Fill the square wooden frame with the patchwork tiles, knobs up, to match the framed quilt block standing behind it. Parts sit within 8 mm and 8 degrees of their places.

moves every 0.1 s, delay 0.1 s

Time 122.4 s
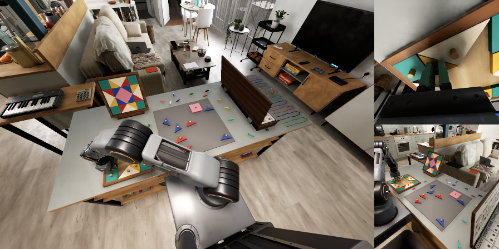C554 R394678309500600500496500600012e458575293

hold
hold
R500500500500500500510
hold
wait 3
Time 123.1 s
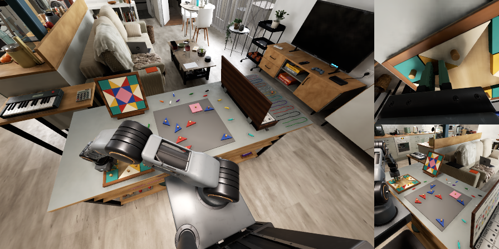C554 R393678308500600500496500600015e458575293

hold
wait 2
R500488500
R502477501
R512473505500502500500
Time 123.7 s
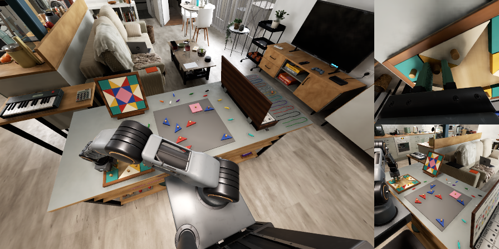C554 R393674308500600500496500600022e460572293

R524476512500504500504
R535483518500505500500
R542489521500506500500
R545493522500507500500
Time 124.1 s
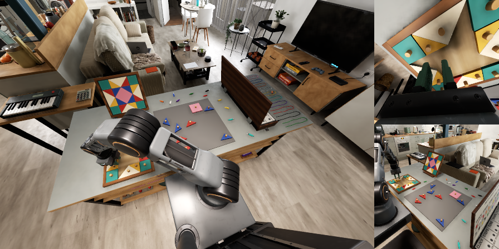C554 R403666313500600500501500600026e467563294

R546494522500507499500
R546495522500507499500
R546496522500506500500
R546498523500506500500
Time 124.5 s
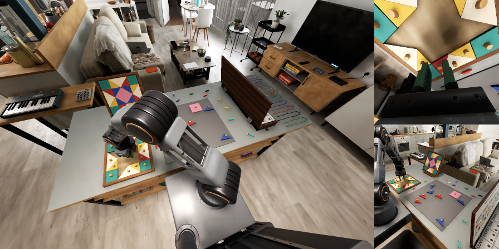C554 R423663323500600500511500599026e478553298

R545499523500507499500
R545500523500507499500
R545501522501506499500
R546502522501506500500
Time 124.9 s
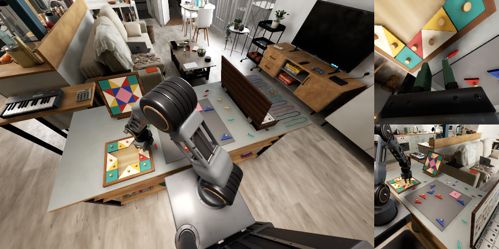C554 R446662334500600500522500597026e491546303

R546503522500507500500
R546505523500507499500
R545506523500506499500
R546506523500506499500
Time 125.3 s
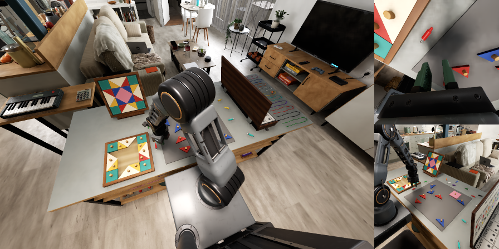C554 R466664343500600500532500595026e500544308

R545508522501507499500
R538517519501506500500
R529524515500505500500
R516517509
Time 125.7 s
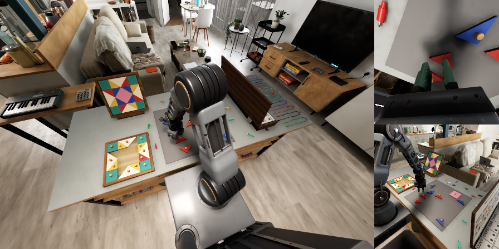C554 R484670352499600500541500591026e505547316

hold
hold
hold
R499511500
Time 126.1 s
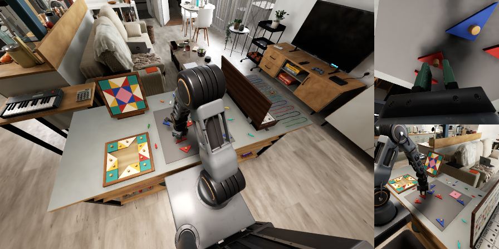C554 R486672353500600500542500591026e505548318

R499519499
R499514499
hold
R500500500
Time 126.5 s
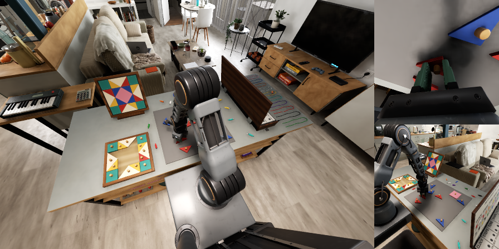C554 R486678353500600500542500591026e503551321

R500500501500500500474
hold
hold
hold
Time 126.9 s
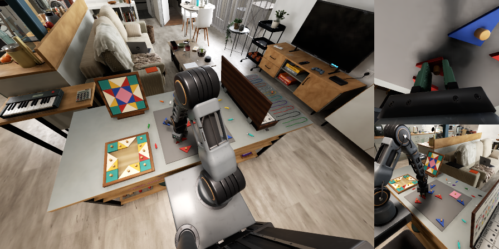C554 R486678353500600500542500591026e503551321

hold
hold
hold
hold
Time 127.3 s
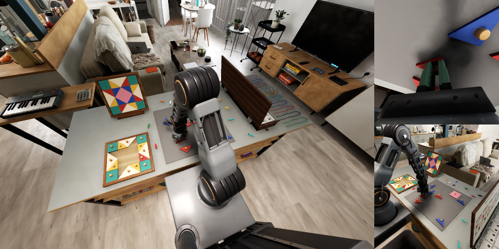C554 R486678353500600500542500591012e503551321

R500488500
R498477498
R489472492500497500500
R477475486500494500500
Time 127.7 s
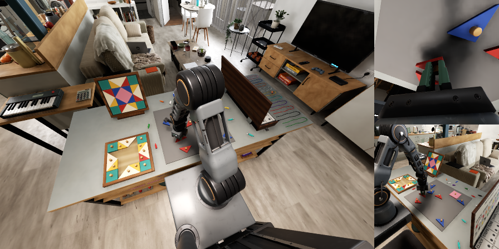C554 R484670352500600500540500591012e504546315

R465481480500492500500
R458489475500491500500
R455493473499490500500
R454494473499490500500
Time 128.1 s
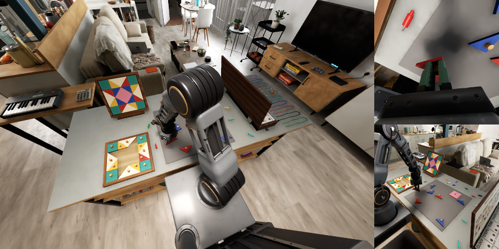C554 R470664343500600501530499595012e501544308

R454496473500490501500
R455497473500490501500
R455498473499491500500
R454500473499491500500
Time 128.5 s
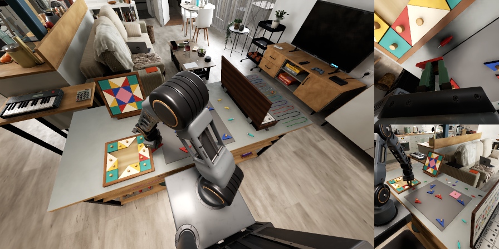C554 R447662330500600500513499599012e491545300

R454502473499490501500
R455504474500490501500
R454505473500490501500
R454506473500490500500
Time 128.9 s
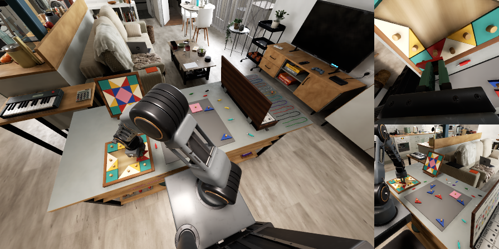C554 R427663318500600500498500600012e480551296

R455507474499491500500
R457508475499491501500
R463511478500491501500
R471515483500492501500
